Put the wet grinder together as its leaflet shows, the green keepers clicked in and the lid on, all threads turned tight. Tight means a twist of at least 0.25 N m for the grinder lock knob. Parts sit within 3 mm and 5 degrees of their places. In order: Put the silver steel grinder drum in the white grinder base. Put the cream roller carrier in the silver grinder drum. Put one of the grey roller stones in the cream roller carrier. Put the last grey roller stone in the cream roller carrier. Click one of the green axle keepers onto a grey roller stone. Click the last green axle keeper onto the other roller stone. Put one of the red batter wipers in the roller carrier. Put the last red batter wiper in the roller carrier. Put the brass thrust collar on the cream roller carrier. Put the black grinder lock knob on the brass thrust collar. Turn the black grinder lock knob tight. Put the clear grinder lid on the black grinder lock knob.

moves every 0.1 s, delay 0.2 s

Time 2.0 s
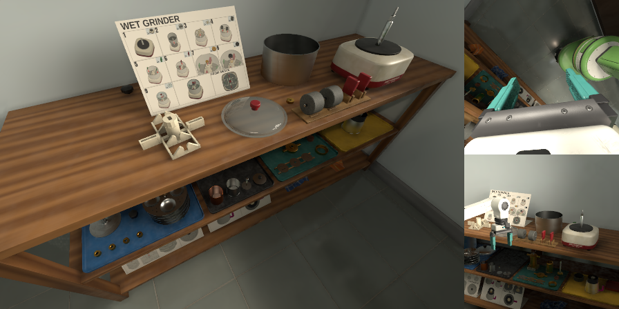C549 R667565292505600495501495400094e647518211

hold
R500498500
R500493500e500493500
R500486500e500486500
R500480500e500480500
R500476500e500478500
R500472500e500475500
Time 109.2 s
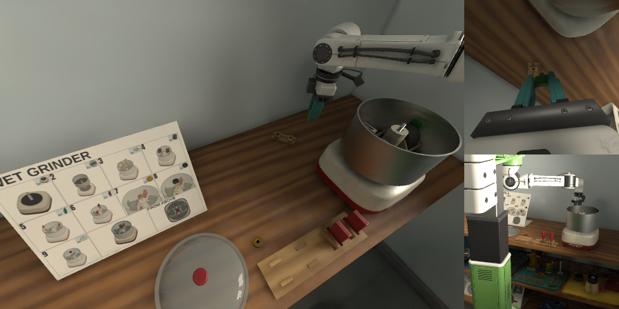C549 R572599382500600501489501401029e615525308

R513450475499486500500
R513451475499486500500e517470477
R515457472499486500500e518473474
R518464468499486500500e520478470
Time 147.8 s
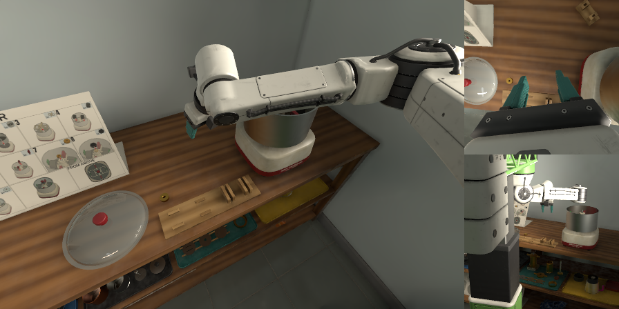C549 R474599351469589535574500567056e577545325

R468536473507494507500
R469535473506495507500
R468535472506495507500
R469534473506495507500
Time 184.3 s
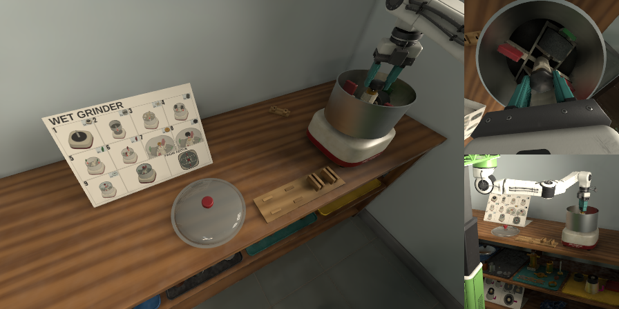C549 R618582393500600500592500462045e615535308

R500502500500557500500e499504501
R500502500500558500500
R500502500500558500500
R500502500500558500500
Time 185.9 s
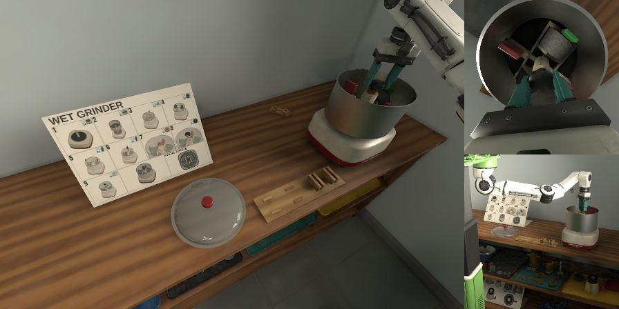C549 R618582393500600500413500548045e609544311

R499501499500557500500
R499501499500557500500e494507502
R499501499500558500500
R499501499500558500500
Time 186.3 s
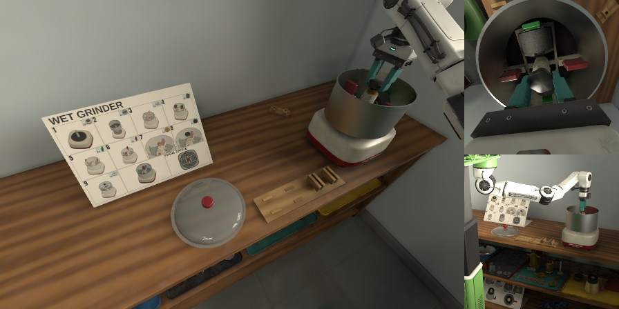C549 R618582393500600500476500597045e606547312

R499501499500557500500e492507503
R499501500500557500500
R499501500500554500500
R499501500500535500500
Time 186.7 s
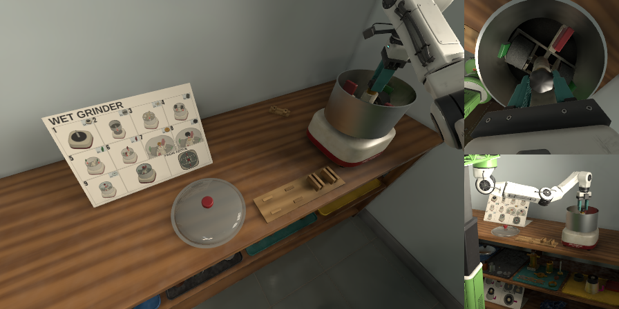C549 R618582393500600500555500584045e603550313

hold
hold
hold
R499501500500500500510
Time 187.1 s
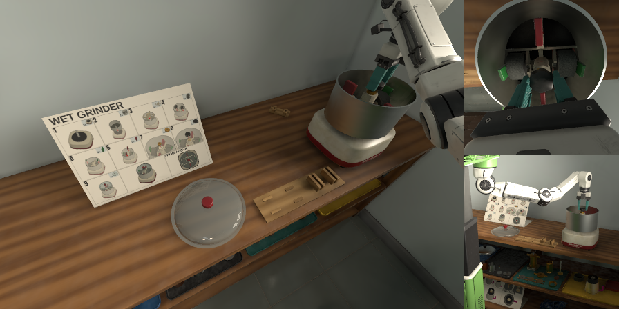C549 R618583393500600500584500555044e601551314

hold
hold
hold
hold
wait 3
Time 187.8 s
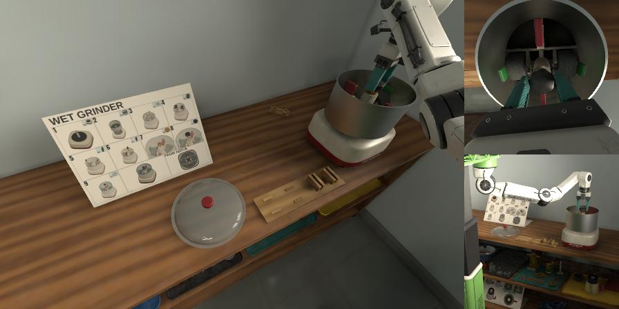C549 R618583393500600500584500555054e601551314

R500500500500489500500
R500500500500468500500e509496496
R500499499500453500500
R501499499500448500500
R500500500500447501500
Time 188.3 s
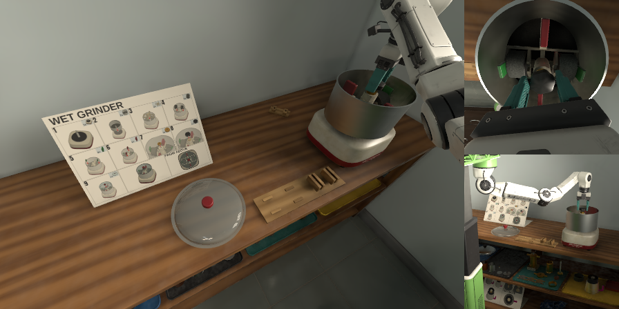C549 R618583393500600500564500577055e603550313

R501500500500447500500e509493497
R501499500500447500500
R500499500500447500500
R500500499500447501500
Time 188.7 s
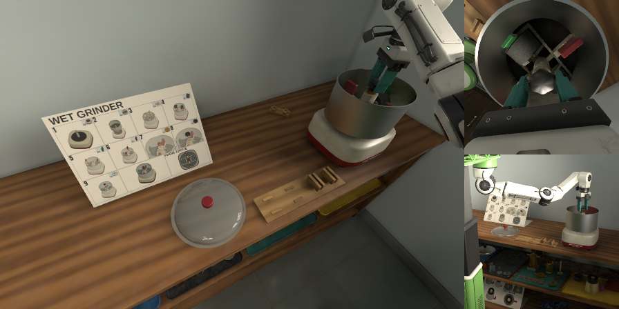C549 R618583393501600500493500600055e607547311

R500499499500447500500e508494496
R500499500500447500500
R500499500500447500500
R500500500500448500500e506493497
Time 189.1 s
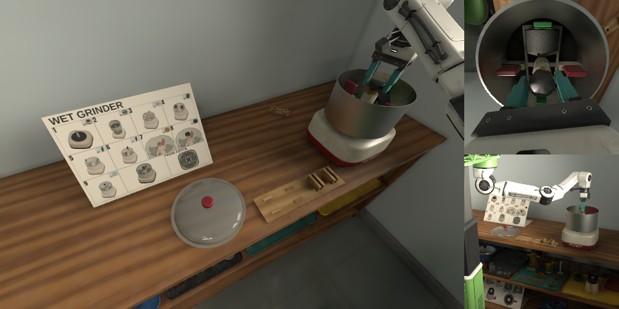C549 R618583393500600500425500566055e609545310

R500499500500447500500
R500499500500447500500
R500500500500447500500
R500500499500447500500e506492498
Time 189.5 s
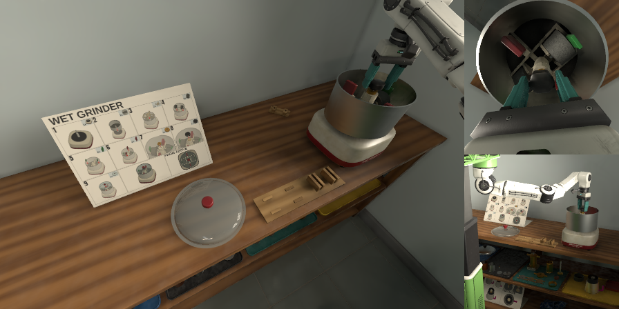C549 R618583393500600500400500496055e611542309

R500499499500447500500
R500499500500447500500
R500500500500447500500
R500500500500447500500
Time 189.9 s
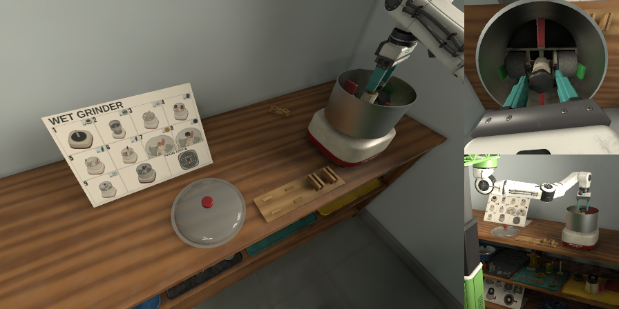C549 R618583393500600500431500428055e613540309

R500500500500447500500e504491498
R500499500500447500500
R501499499500448500500
R500499500500447500500
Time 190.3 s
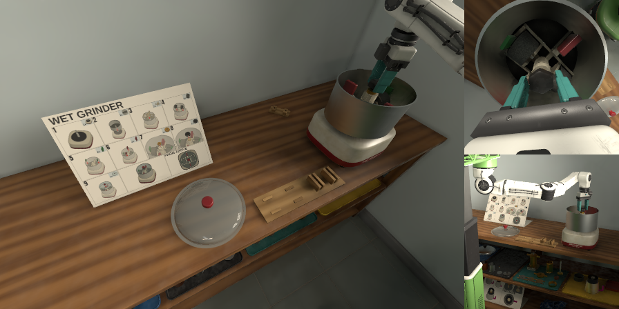C549 R618583393500600500501500400055e614537308

R499500500500447500500
R499500500500459500500
R500500500500479500500
hold
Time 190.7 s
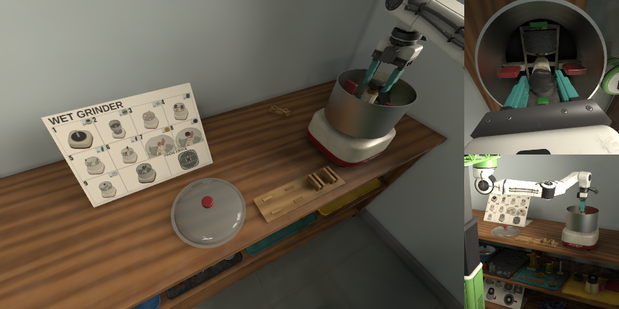C549 R618583393500600500569500428054e614536308

hold
R500500500500500500460
R500500500500500500460
R500500500500500500460
hold
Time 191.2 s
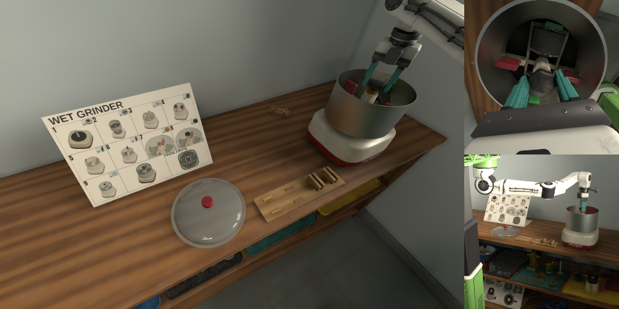C549 R618583393500600500577500436054e614536308

R500499499500500500460
R500499500500500500490
R500499500500500500490
R500499500500500500490
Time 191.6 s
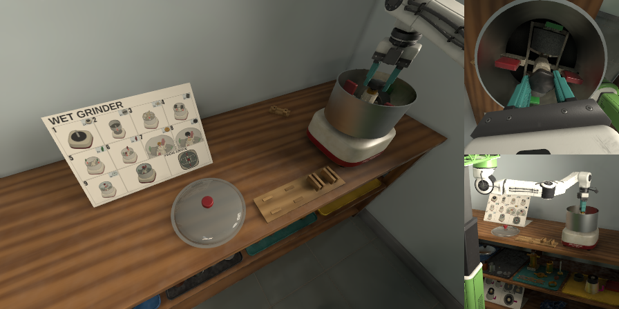C549 R618583393500600500577500436046e614536308

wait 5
R500499500500522500500e500499499
R500499500500543500500
R500499500500552500500
R500499500500553500500e499503500
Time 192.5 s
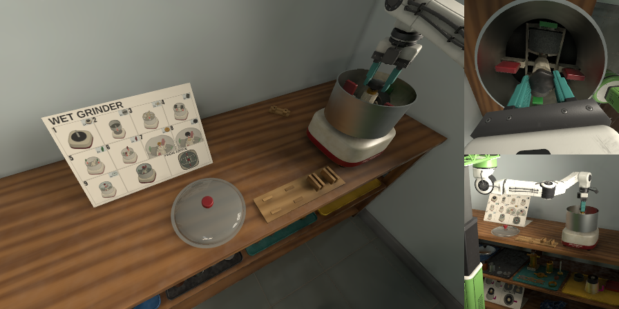C549 R618583393500600500554500416046e614536308

R500499500500553500500
R500499499500553500500
R500499499500553500500
R500499499500553500500e498504501
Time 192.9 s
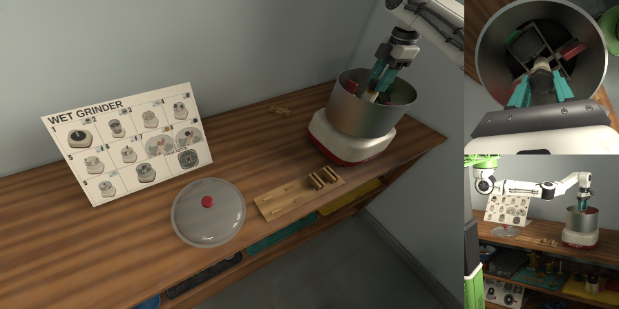C549 R618582393500600500481500402046e614538309

R500499499500554500500
R500499499500554500500
R500499499500553500500e498505501
R500499499500553500500
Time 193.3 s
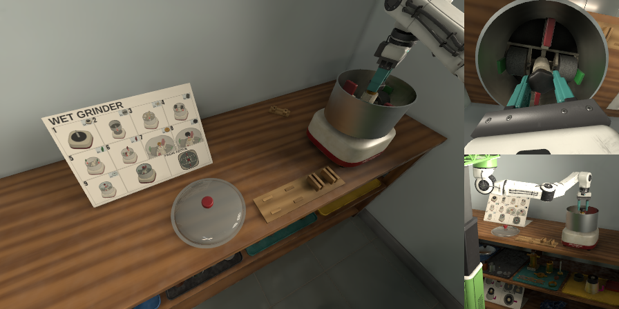C549 R618583393500600500417500444046e612541309

R500499499500553500500
R500499499500553500500
R500499499500553500500e497505501
R500499499500553500500
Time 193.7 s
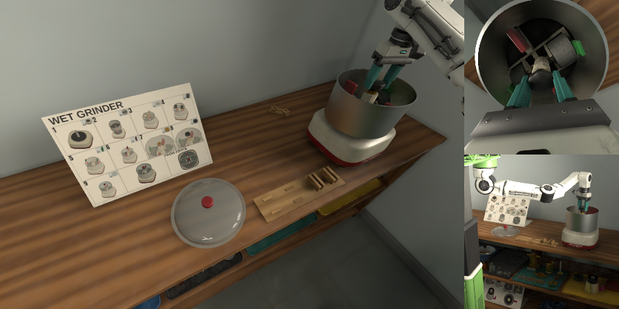C549 R618583393500600500401500517046e610543310

R499499499500553500500
R499499499500553500500
R499499499500553500500e496505502
R499499499500553500500
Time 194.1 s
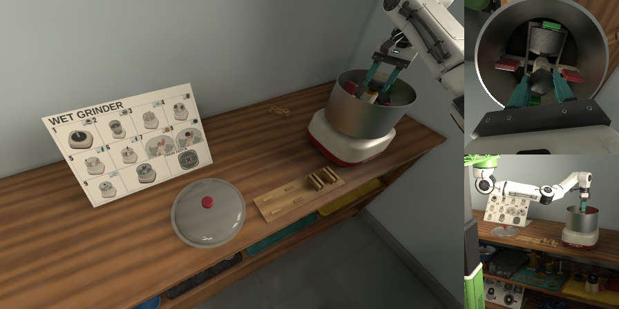C549 R618583393500600500441500581046e608546311

R499499499500553500500
R499498499500553500500
R499498499500553500500e493504505
R499498499500553500500
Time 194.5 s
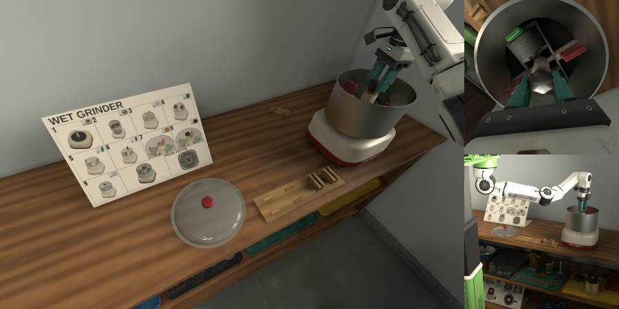C549 R618583393500600500514500599046e605549312

R499498499500553500500
R499498500500550501500
R499498500500532501500e496501501
R499498500500512500500
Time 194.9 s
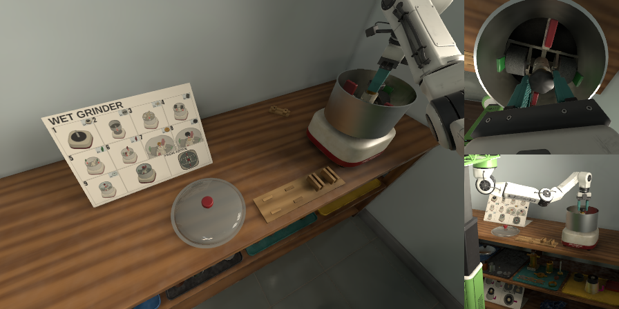C549 R618583393500600500578500563046e602551313

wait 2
R499498500500500500510
R499498500500500500508
hold
R500499499
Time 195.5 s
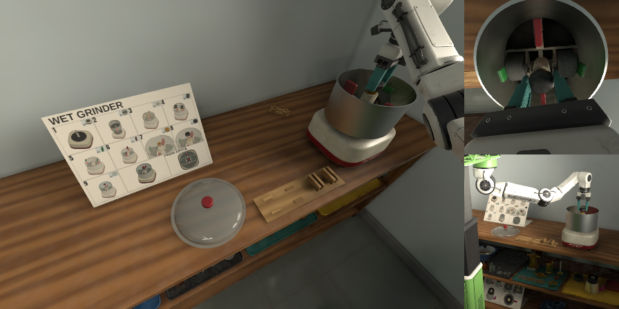C549 R618583393500600500584500554046e602551313

R501500499500496500500
R501500499500478500500
R500500500500458500500
R500500500500448500500
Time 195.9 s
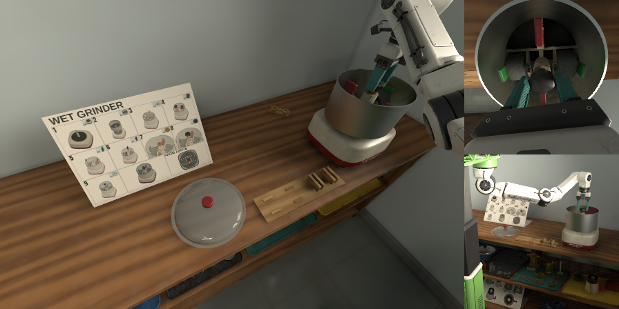C549 R618583393500600500581500559054e602551313

R499499500500447500500e510493496
R500499500500446500500
R501500500500446500500
R500500500499446500500
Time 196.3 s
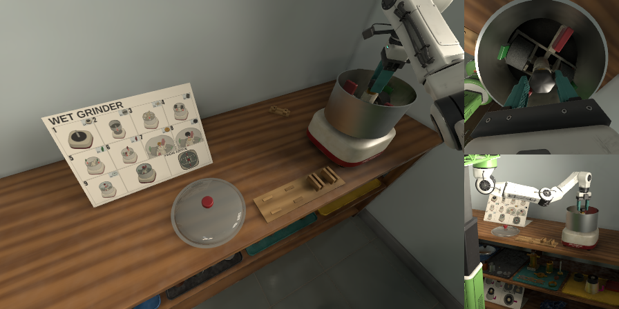C549 R618583393500600500521500598054e606548312

R500500499499446500500e508492496
R500499499500446501500
R500499500500446501500
R500499500500446500500
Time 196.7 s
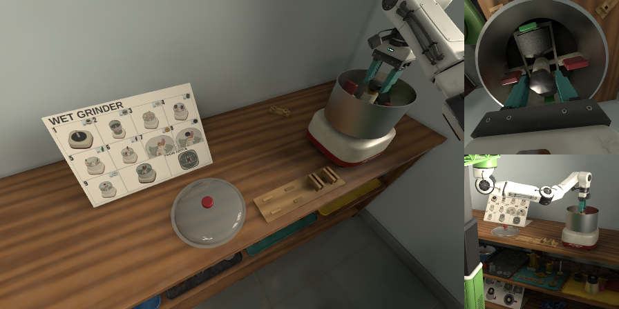C549 R618583393500600500445500584054e609546310

R500500500500447500500e506492497
R500499500500447500500
R500499500500446500500
R500500500500446500500
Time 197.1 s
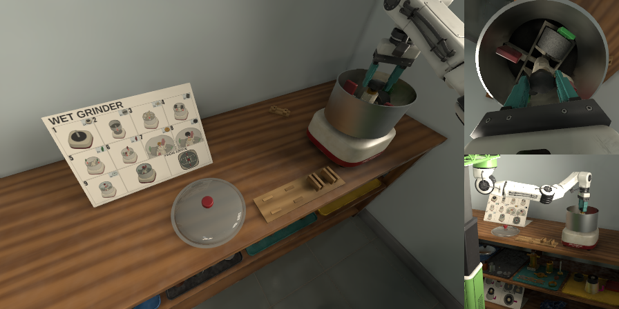C549 R618583393500600500402500521054e611543310

R500499499500446500500e505494497
R500499500500446500500
R500500500500446500500
R500500500500446500500e504493498
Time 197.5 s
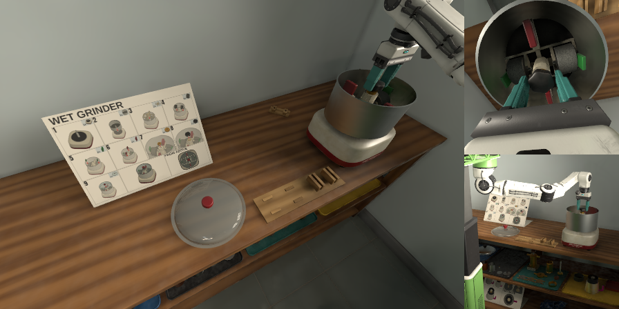C549 R618583393500600500416500446054e613540309

R500499500500446500500
R501499500500446500500
R500500499500446500500
R500499499500446500500e504493497
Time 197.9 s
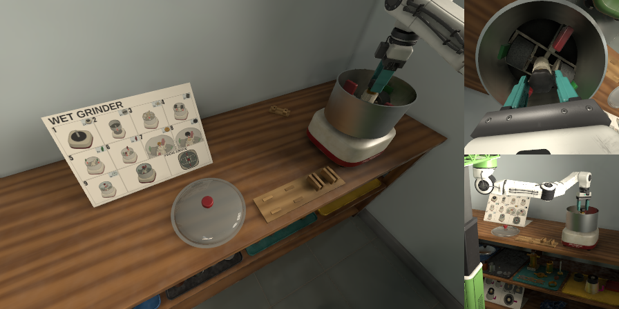C549 R618582393500600500479500402054e613538309

R500499500500446500500
R500499501500446500500
R500501500500450500500
R500500500500468500500
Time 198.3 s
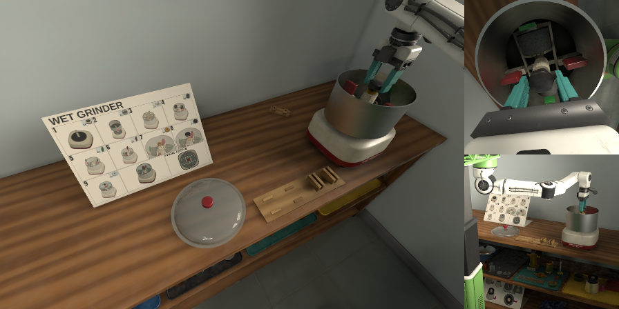C549 R618583393500600500554500416054e614536308

hold
R499499500500498500500
R500499499500500500460
R500499499500500500460
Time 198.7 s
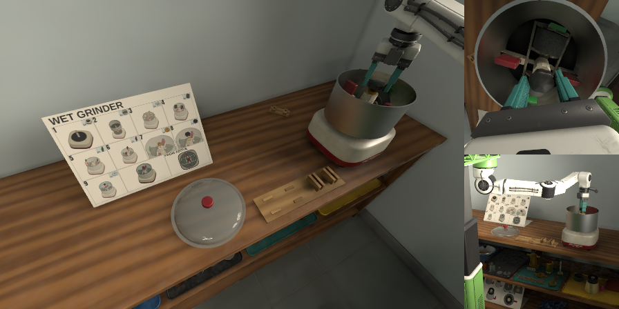C549 R618583393500600500581500442054e614536308

R500500500500500500460
hold
R500500500500500500460
R500500500501500500490
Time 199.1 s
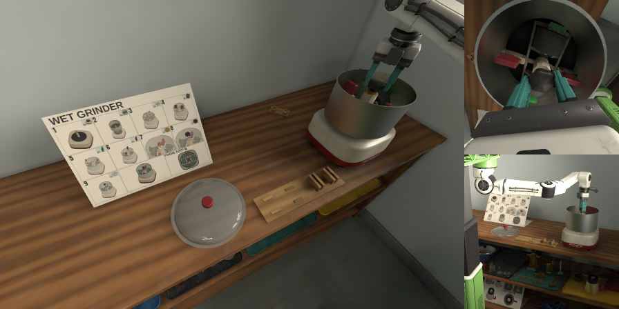C549 R618583393500600500582500442046e615536308

R500500500500500500490
R500500500500500500490
hold
hold
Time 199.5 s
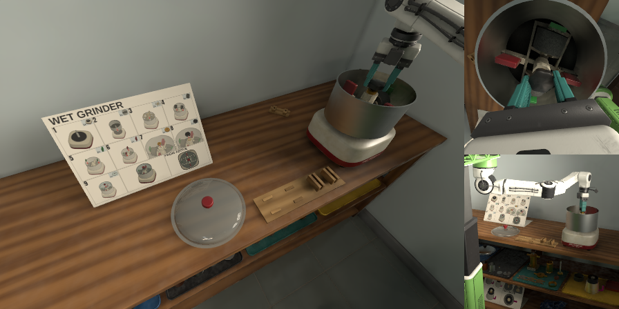C549 R618583393500600500582500442046e615536308

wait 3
R500500500500522500500e500499500
R500500500500544500500
R500500500500553500500
R500500500500553500500e499503500
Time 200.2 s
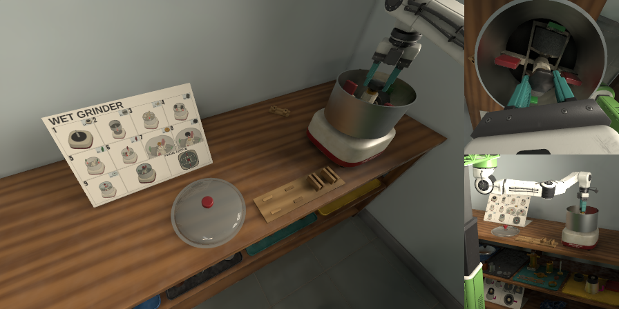C549 R618583393500600500568500427046e615536308

R500500500500554500500
R501500500500554500500
R501500499500554500500
R501500499500554500500
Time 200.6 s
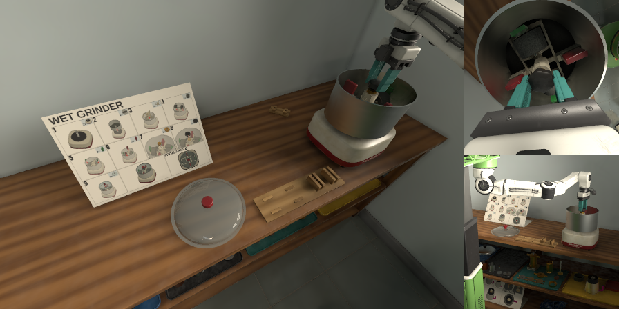C549 R618582393500600500497500400046e614537309

R500499499500554500500e498505501
R500499499500554500500
R500499499500554500500
R500499499500554500500e499504500
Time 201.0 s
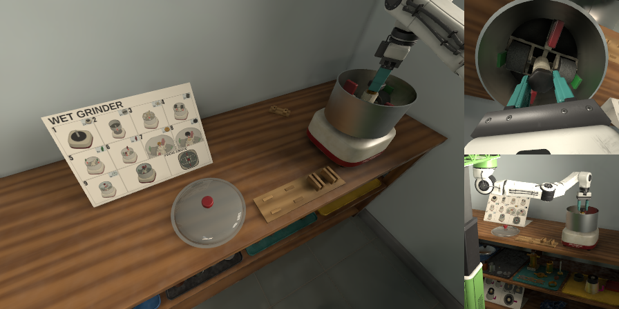C549 R618583393500600500428500431046e612540309

R500499499500554500500
R500499498500554500500
R500499498500554500500
R500499498499554500500e495506502
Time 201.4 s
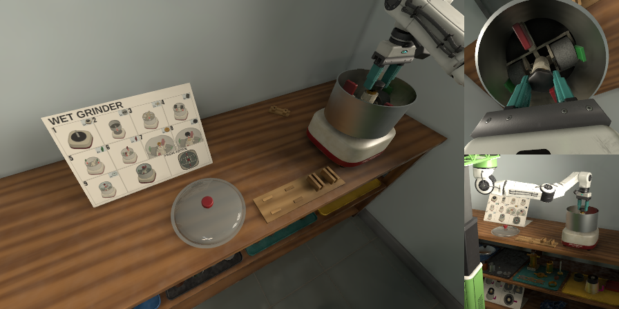C549 R618583393500600500400500502046e611543309

R499499498499554500500
R499499499499554500500
R499499499499554500500e494504502
R499499499500554500500
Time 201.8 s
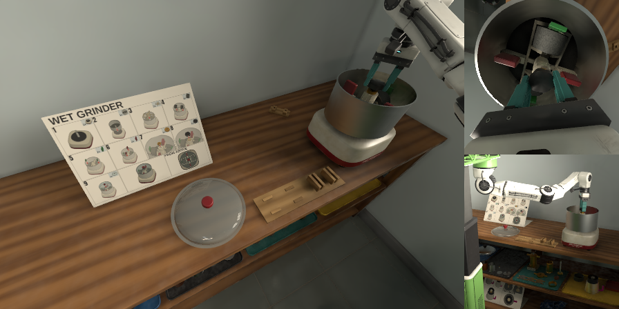C549 R618583393500600501431500572046e609546311

R499499499500554500500
R499499499500554500500
R499499499500554500500e494505503
R499499499500554500500
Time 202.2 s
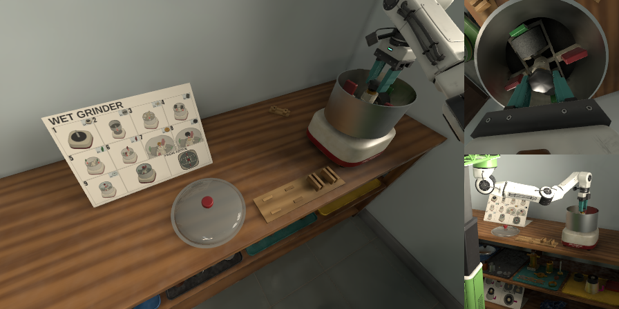C549 R618583393500600500502500600046e606548312

R499499500500553501500
R499499500500550501500
R499499500500532500500
R499499500500512500500
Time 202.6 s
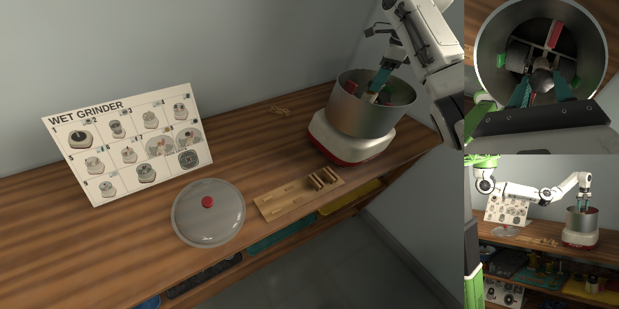C549 R618583393500600500571500570046e602551313

R499499500500502500500
hold
hold
R499499500500500500510
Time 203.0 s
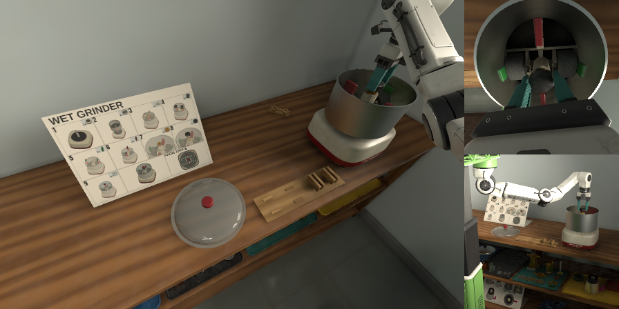C549 R618583393500600500584500554046e602551313

R499499500500500500509
hold
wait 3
R501499500500488500500e505497497
R500499500500467500500
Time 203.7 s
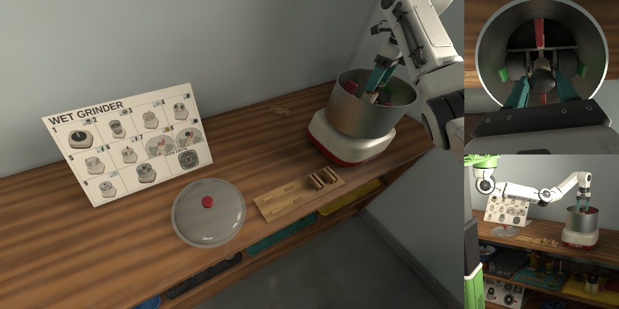C549 R618583393500600500584500555055e602551313

R501499500500451500500
R500500500500446500500
R500500499500445500500e511493496
R500500499500445500500
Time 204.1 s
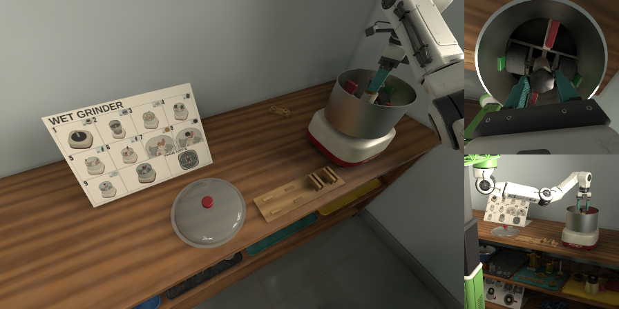C549 R618583393500600500547500588055e604549312

R500499500500445500500
R500500500500446500500
R500499500500446500500e508491498
R500499500499445500500
